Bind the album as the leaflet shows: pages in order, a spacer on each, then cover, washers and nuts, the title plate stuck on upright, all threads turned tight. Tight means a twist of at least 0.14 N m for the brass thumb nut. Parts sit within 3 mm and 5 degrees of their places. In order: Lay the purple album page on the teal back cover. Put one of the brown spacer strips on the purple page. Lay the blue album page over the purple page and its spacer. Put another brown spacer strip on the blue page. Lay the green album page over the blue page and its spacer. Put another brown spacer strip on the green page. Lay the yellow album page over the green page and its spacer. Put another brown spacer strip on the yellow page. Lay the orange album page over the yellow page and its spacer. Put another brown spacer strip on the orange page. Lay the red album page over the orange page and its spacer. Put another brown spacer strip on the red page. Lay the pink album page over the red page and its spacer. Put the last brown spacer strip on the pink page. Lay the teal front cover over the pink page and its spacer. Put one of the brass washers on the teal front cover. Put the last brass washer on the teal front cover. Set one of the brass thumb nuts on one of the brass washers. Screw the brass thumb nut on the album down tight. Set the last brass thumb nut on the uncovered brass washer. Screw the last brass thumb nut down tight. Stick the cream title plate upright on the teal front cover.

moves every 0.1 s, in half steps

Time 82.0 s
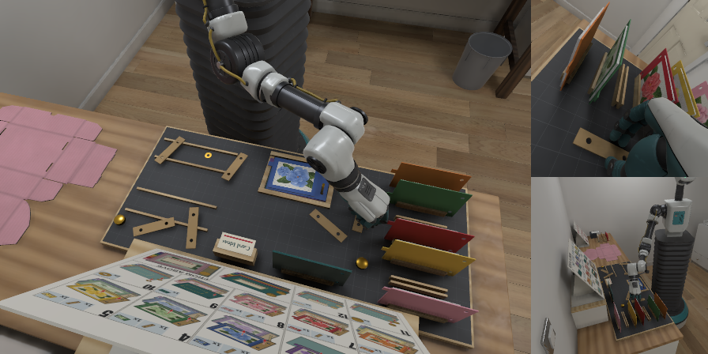C558 R553677332501600500589499454019t515529624i524564625m507564625r490540566l479539559e484626406

R499500502499500502500
hold
Rt500505500i500496500m500495500
hold
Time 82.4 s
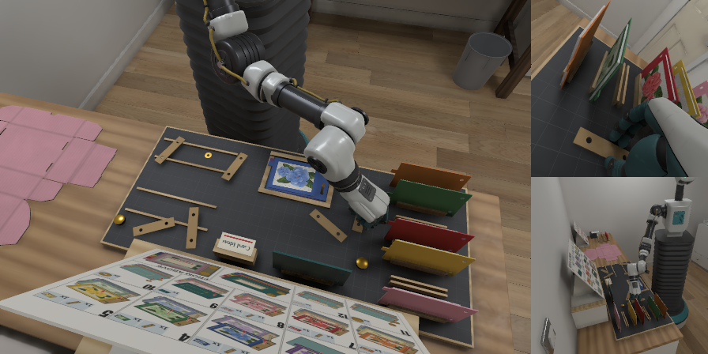C558 R553677332500600500589500454018t515530624i524563625m507563625r490540566l479539559e485626406

Rt500505500i500495500m500495500
Rt500501500i500495500m499500500
Ri500495500
R499498504i500495500
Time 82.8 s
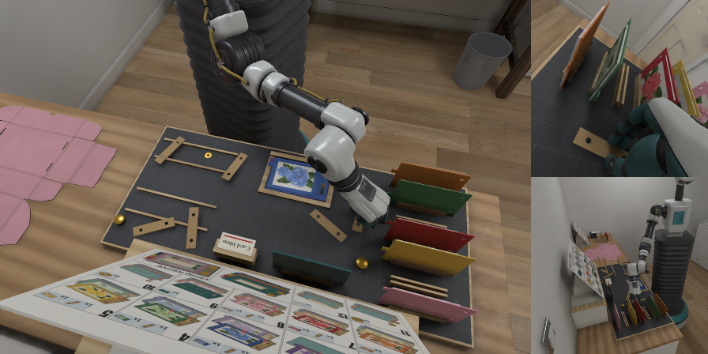C558 R553677332500600500589500454013t515531625i524557626m506561626r490540566l479539559e485626406

Ri500494500
Rt500502500m500499500
Rt500507498i499497498m500497499r500500499
Rt500511497i499496498m500495498r500500497l500500497
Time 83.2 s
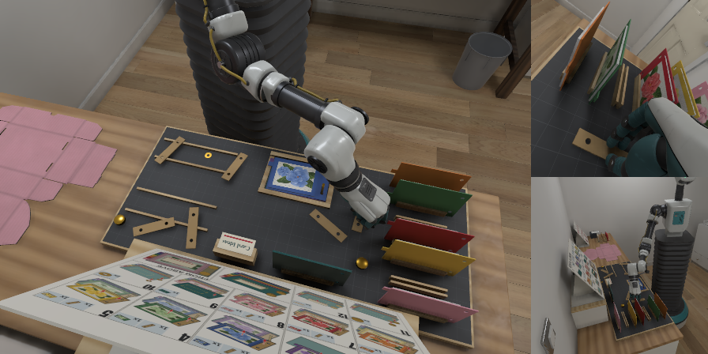C558 R553677332500600500589499454006t515535624i524553625m506559625r490540566l479539559e484626406

hold
Rm500496499r500500497
Rr500500497l501501498
Rl501501498
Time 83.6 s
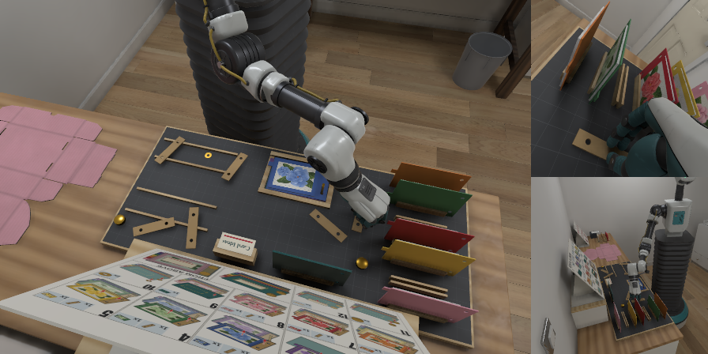C558 R553677332500600500589499454006t515535624i524553625m506559625r490540561l479540555e484626406

Rr500500497l500501498
hold
R499494504r500501498l500501498
R497486503
R493474508500498500500
